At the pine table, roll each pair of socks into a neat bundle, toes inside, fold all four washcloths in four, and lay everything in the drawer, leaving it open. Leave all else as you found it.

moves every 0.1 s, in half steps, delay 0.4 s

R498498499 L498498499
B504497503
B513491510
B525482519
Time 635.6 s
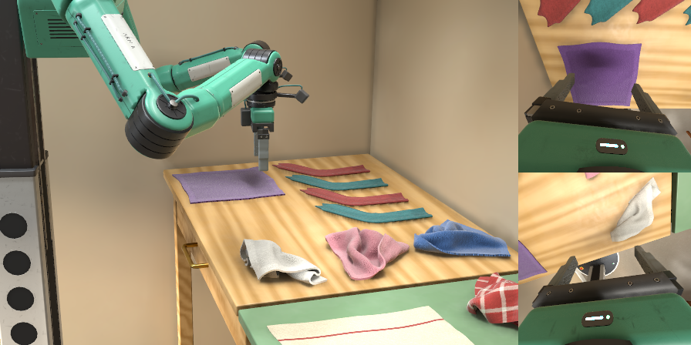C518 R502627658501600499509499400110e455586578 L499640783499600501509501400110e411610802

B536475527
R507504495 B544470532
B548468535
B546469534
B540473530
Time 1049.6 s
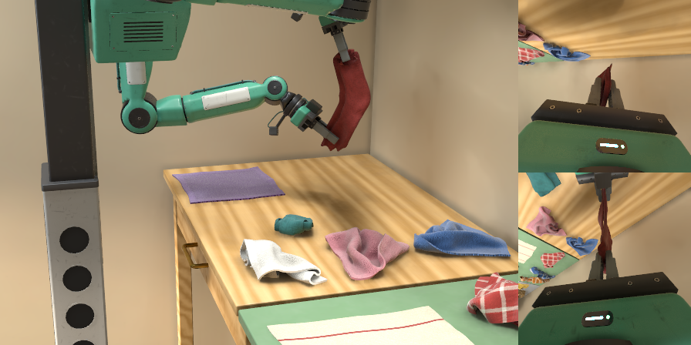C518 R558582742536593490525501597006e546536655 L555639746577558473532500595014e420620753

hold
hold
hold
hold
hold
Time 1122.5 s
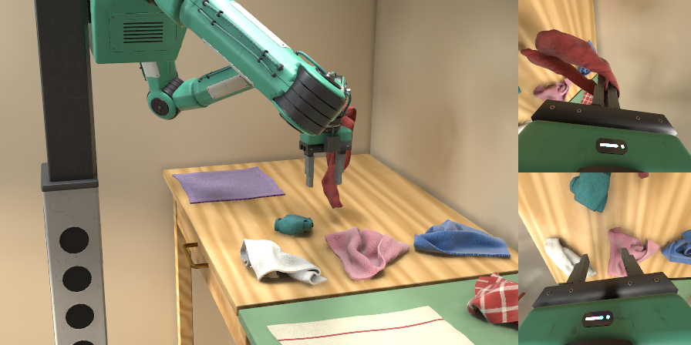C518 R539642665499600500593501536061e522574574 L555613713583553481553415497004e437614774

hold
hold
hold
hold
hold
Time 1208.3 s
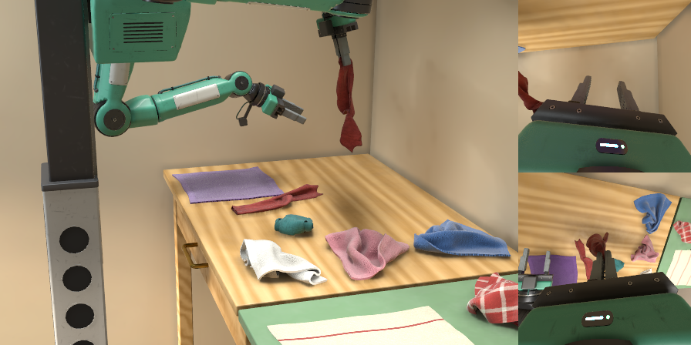C518 R557585743525597493557480420003e547533653 L534632788586547518492478597051e401619740

R496500498484434505500e501480507
R496498498481422506500
R498496499481424506500
R499498497480424508500
R499498497480422508500
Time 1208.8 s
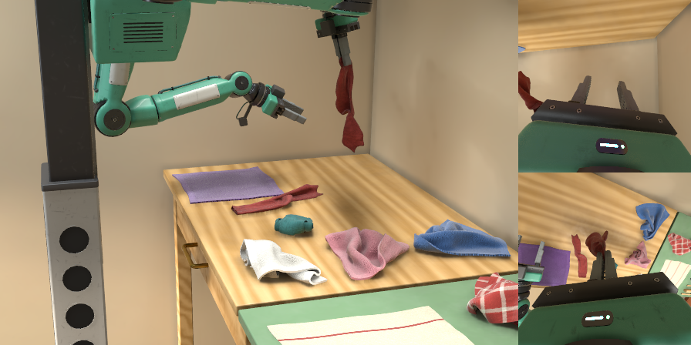C518 R557586743525597492574476438003e547531653 L534632788586547518492478597051e401619740

R497498496480422508500e501478503
R497496496481422506500
R496496498480424508500
R499498497480424508500
R499498497482422509500
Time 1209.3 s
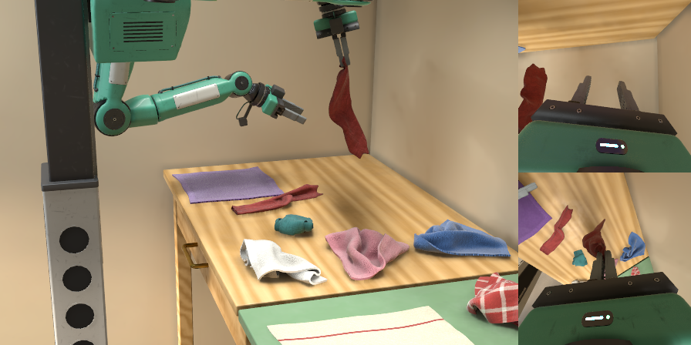C518 R557586743525596492597475507003e547526654 L534632788586547518492478597051e401618740

R499498497482422509500
R499498497480422508500e499484506
R497498496481428506500
R496496498489456503500
hold
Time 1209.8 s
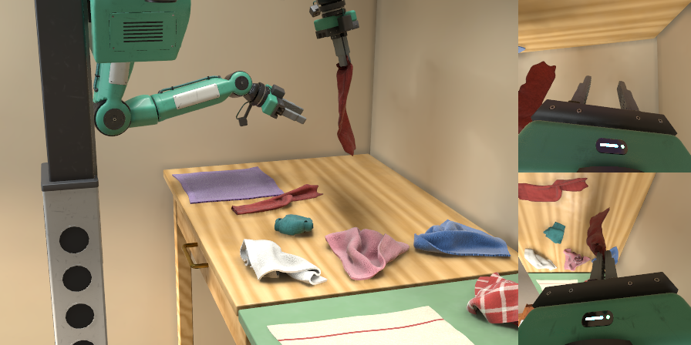C518 R557586743525597493568488573003e548523654 L534632788586547518492478597051e401618740

R499498497500498500500
hold
R499500497500498500500
R497508501499488502500
R496518507498476504500
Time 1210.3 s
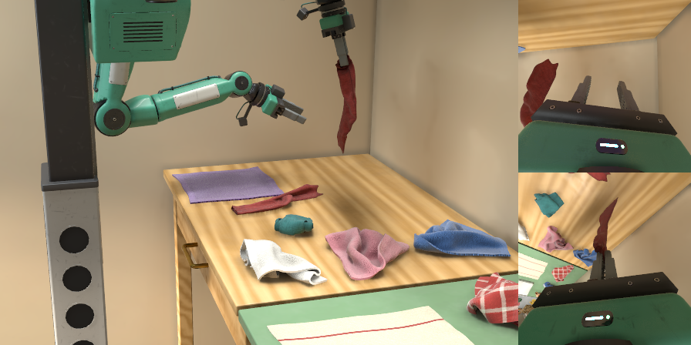C518 R557585743525596492539497592003e547521655 L534632788586547518492478597051e401619740

R496524512498468504500
R496524512499466502500
R496524512499466502500
R496524512498466504500
R496526512498466504500
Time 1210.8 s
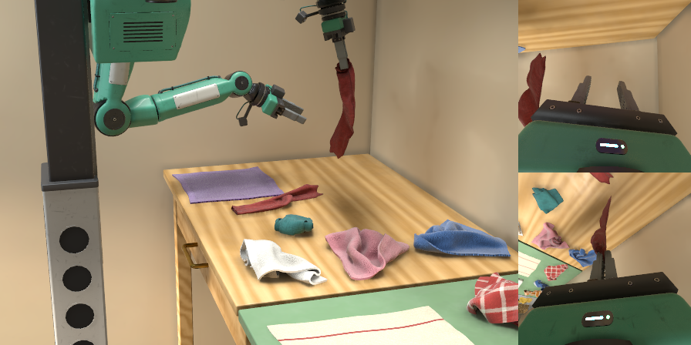C518 R557589745525597495525499597003e547523655 L534632788586547518492478597051e401619740

R497526510498466504500e497512505
R494524511500466504500e498510504
R494524511500466504500
R496526512498466504500
R498524512498466504500
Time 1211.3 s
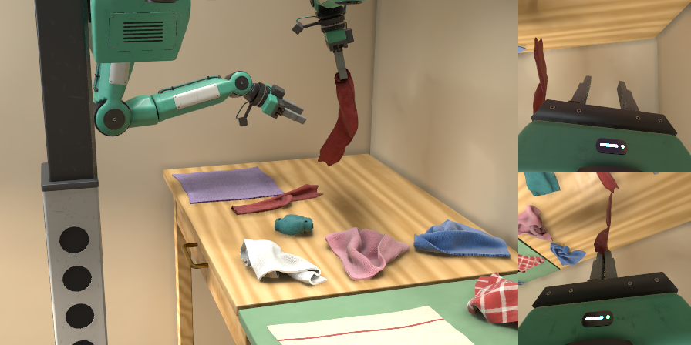C518 R557596748523597500496501600003e547526656 L534632788586547518492478597051e401619740

R497524510498466504500
R497524510499466502500
R497524510499466502500
R496524512498468504500
R496516507498478504500
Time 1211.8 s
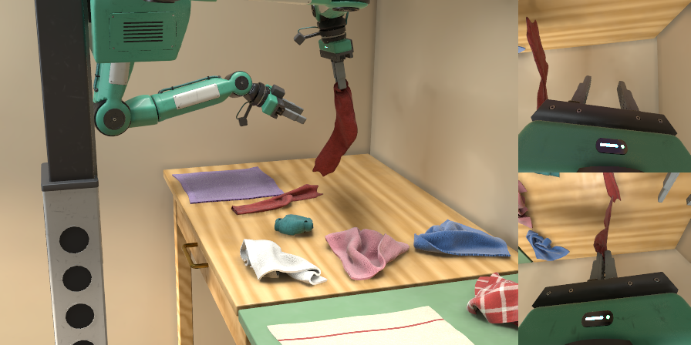C518 R556603752519598505465502594003e546530658 L534632788586547518492478597051e401619740

hold
hold
hold
hold
hold
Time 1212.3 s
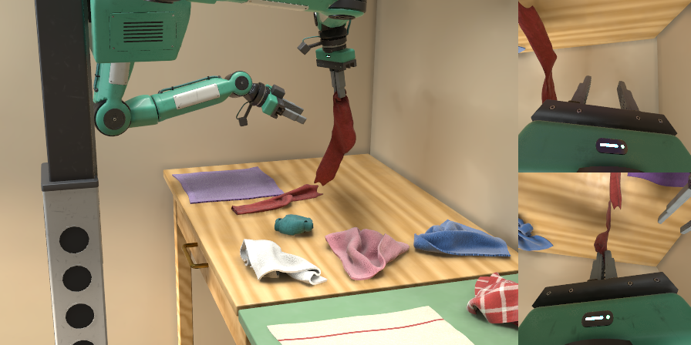C518 R556609755515599507442503581003e544534660 L534632788586547518492478597051e401618740

hold
hold
hold
hold
hold
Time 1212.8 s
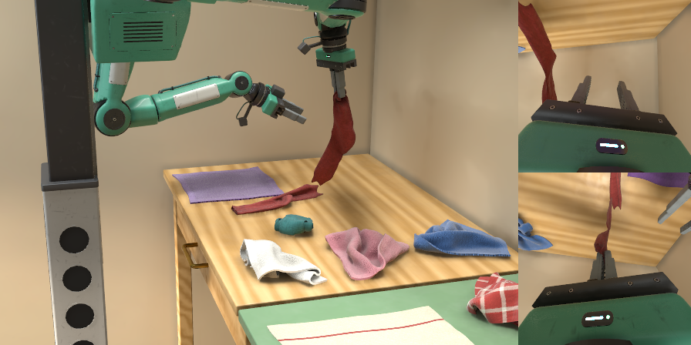C518 R556609755515599507442503582003e544534660 L534632788586547518492478597051e401618740

hold
hold
hold
R498492495502512501500
R497488494505526503500e503494495
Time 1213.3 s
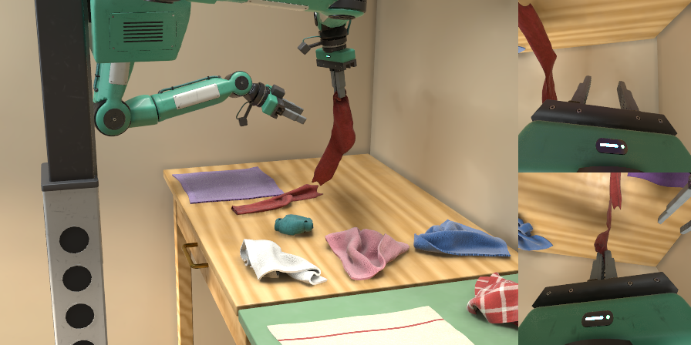C518 R556609755515599507442503582003e544534660 L534632788586547518492478597051e401618740

R496488495506532501500
R494490494506532501500
R494492494505532503500
R496492495505532503500
R496492495505532503500
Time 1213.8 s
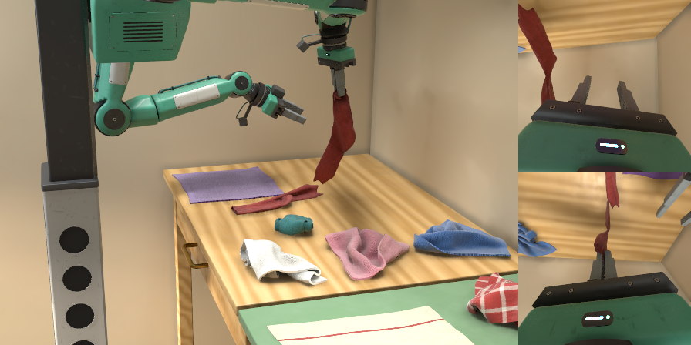C518 R556607754515599508453500588003e545533659 L534632788586547518492478597051e401619740

R496492495505532503500
R496492495507532504500
R496494495507532504500
R497494494506532501500
R496494495506532501500e502496496
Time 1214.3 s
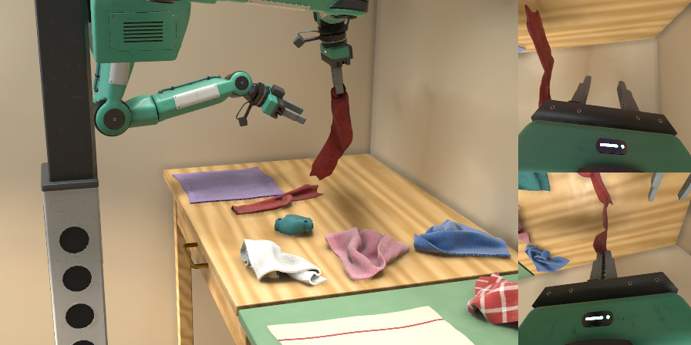C518 R554605754514599508484494599003e545534657 L534632788586547518492478597051e401619740

R494496494505532503500
R496496495505532503500
R496498495505532503500
R496498495505532503500
R496500495505532503500
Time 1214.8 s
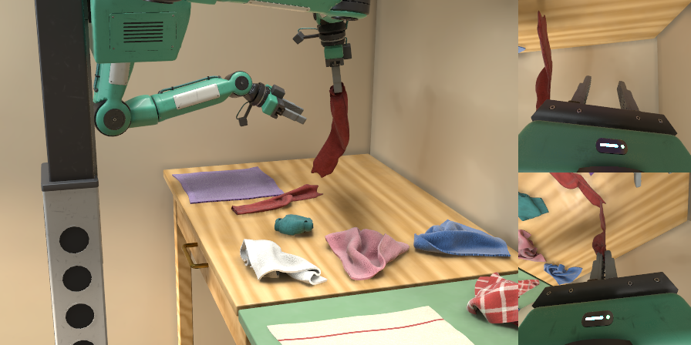C518 R554605753514598510511488599003e546534656 L534632788586547518492478597051e401619740

R496500495504532505500
R496500495504532505500
R497502494505532503500
R497502494505532503500
R496502495507532504500
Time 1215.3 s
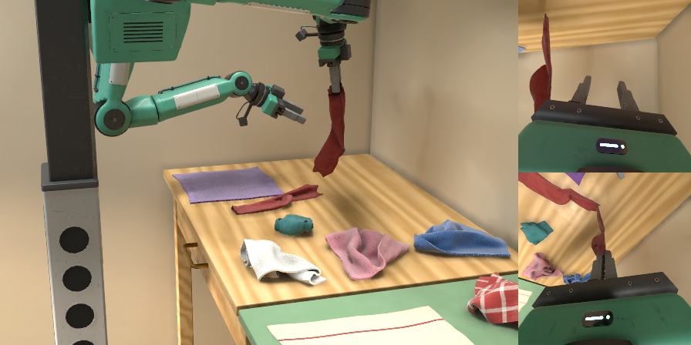C518 R553605753514599510543485589003e546536655 L534632788586547518492478597051e401619740

R496502495507532504500
R496504495504532505500e499506497
R496504495504532505500
R496504495505530503500
R496506495505532503500
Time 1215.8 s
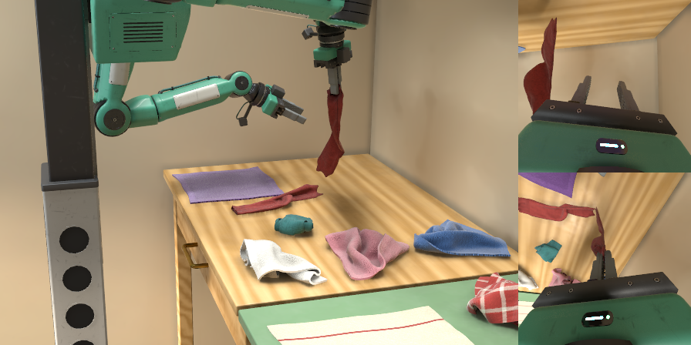C518 R553606752513598512568483571003e546539653 L534632788586547518492478597051e401619740

R496506495505530503500
R497502496504518502500
hold
hold
hold
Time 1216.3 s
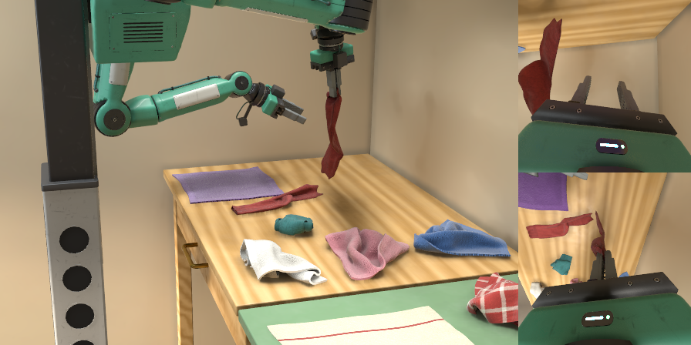C518 R552608751512598512586483547003e546542652 L534632788586547518492478597051e401619740

R489520494498504504500
R481540492495506504500
R475546491495506504500
R473540490497504505500
R466536487498502504500e495518502
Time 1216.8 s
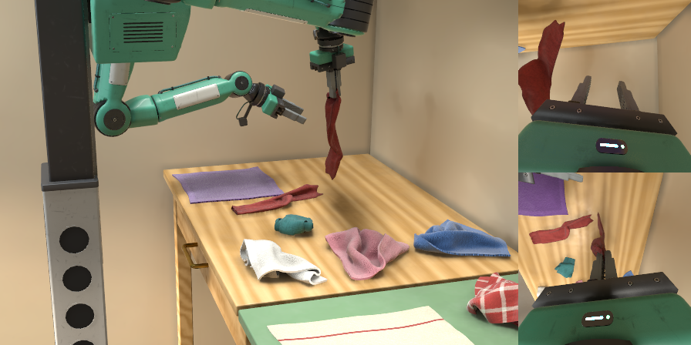C518 R552608751512598512588483545003e546542652 L534632788586547518492478597051e401619740

R464532483496500503500
R460532481496500503500
R459532478495500504500
R461532479
R463534480498500504500
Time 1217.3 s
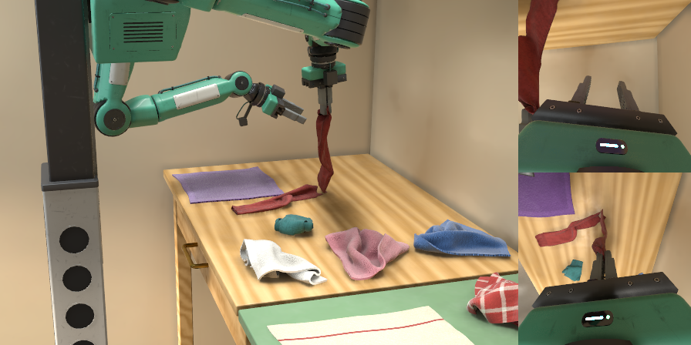C518 R544621748508599508590489542003e544549652 L534632788586547518492478597051e401619740

R465534481498502504500
R465534481495502504500
R465536481495502504500
R466534482496502503500
R466534482
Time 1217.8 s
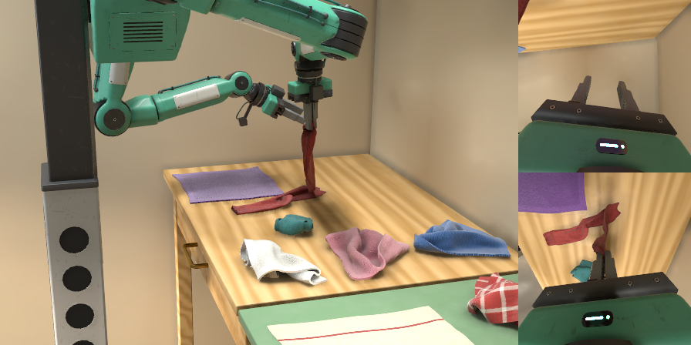C518 R534630744505600505591493542003e542555650 L534632788586547518492478597051e401619740

R465534481498502504500e493518496
R466536479497502505500e492518498
R466536482496502503500
R465536481497502501500
R464534483499502502500
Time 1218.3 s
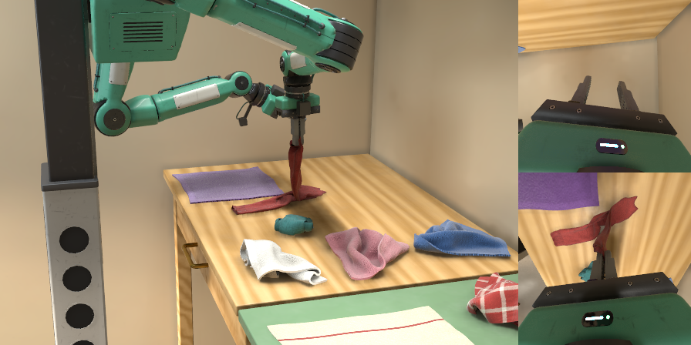C518 R525640739502600502591497541003e540561649 L534632788586547518492478597051e401619740

R465534481499502502500
R465534481500502500500
R465534481500502500500
R464534483500502500500
R464536483
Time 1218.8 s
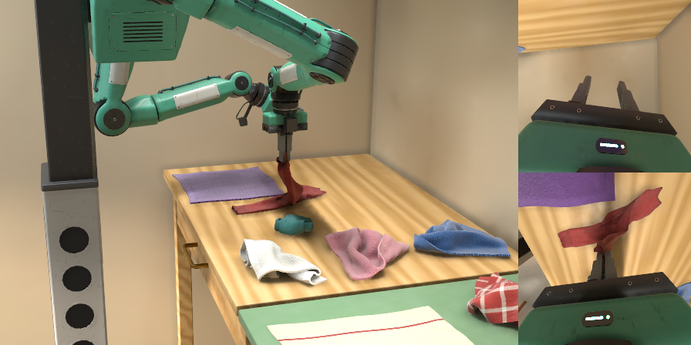C518 R516650735500600500592500539003e537567648 L534632788586547518492478597051e401618740

R464534483500502500500
R464534483
R464534483500502500500
R463534485e487520500
R463534485500502500500e487518500
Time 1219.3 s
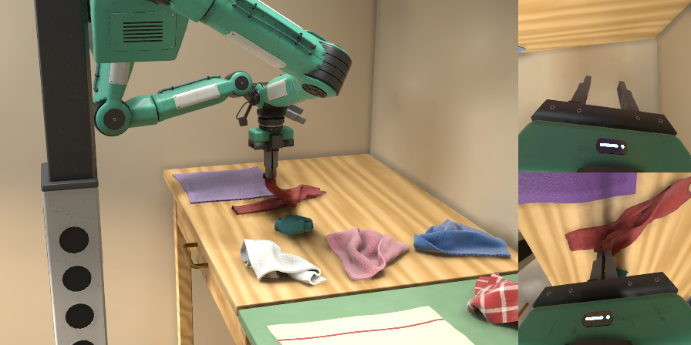C518 R507660730500600500593500537003e533574647 L534632788586547518492478597051e401619740

R461534484500502500500 L498498499
R463532485
R461534484500502500500
R465532486
R478518491
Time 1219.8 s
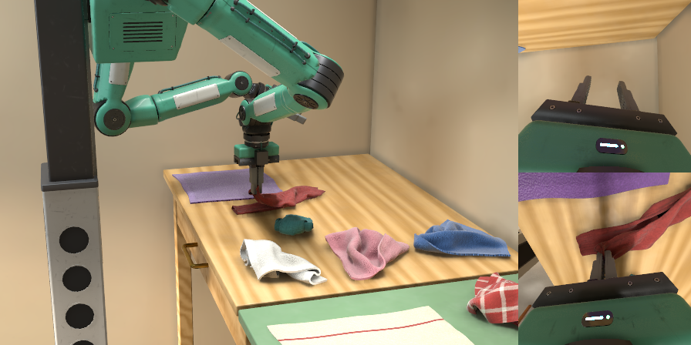C518 R498669727500600499593501536003e530579647 L534632788586547518492478597051e402619740

R493504496
hold
hold
hold
R493498496503502495510
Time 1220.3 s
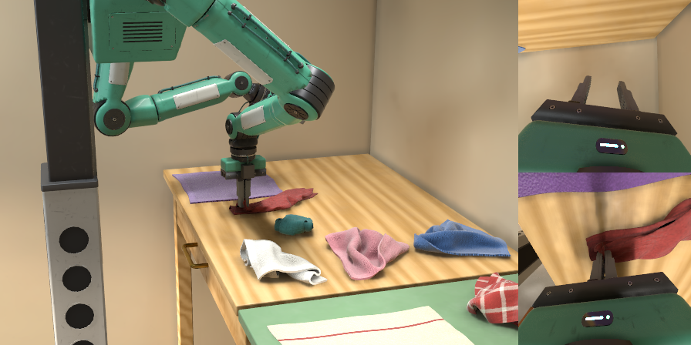C518 R491676724500600499594501535003e525585646 L534632788586547518492478597051e402619740

R488498493505504491521
R486498492505504491500
R487498495505502491511
R488500493503502490500
R488500493504502488511
R489500494504502488500
R490502497504502488500
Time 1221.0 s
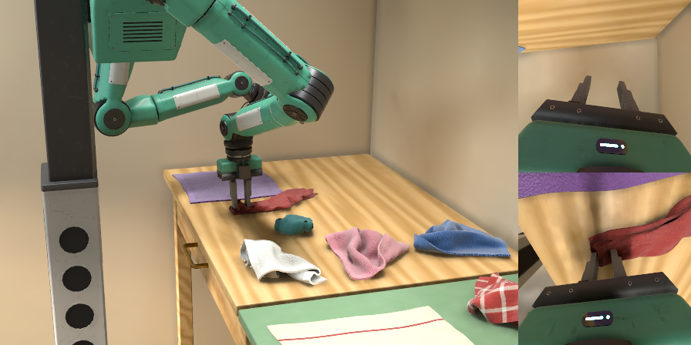C518 R488676723505600502594495533034e524586645 L534632788586547518492478597051e402619740

R492506498
R495508497
hold
hold
hold
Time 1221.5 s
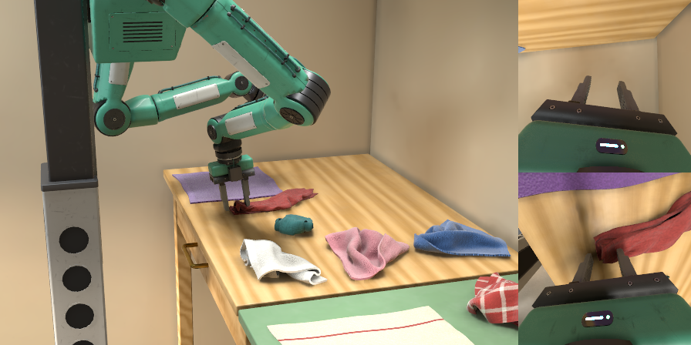C518 R486677722515599505594484530046e522588646 L534632788586547518492478597051e402619740

hold
hold
R500500500
hold
hold
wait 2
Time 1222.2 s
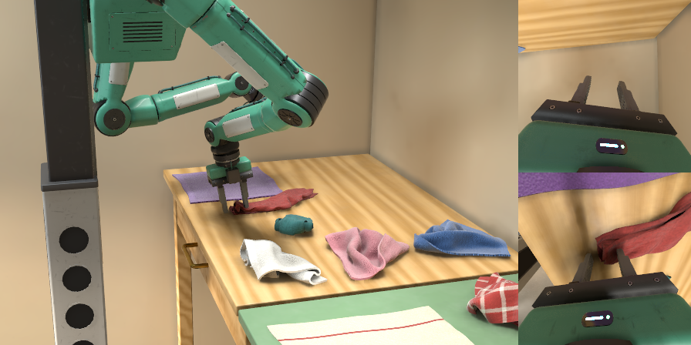C518 R485678722515599505594484530046e522589646 L534632788586547518492478597051e402619740

R499502497
R499504497
R499504497
R500502500
R500502500
R498504499
R498504499
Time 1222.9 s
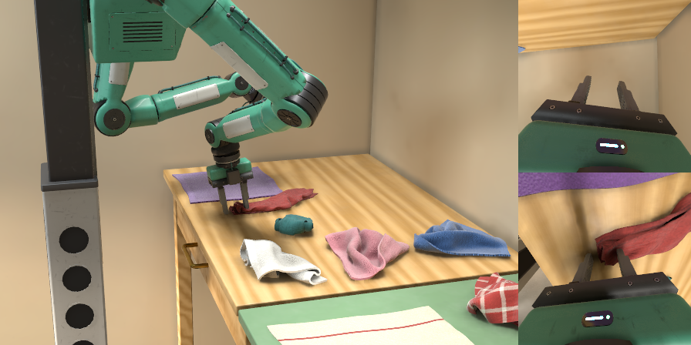C518 R486679722515599505594484530046e522589646 L534632788586547518492478597051e402619740

R498504499500500500493
R501502498
R503502499501500498494
R504502500
R503500499500500500493
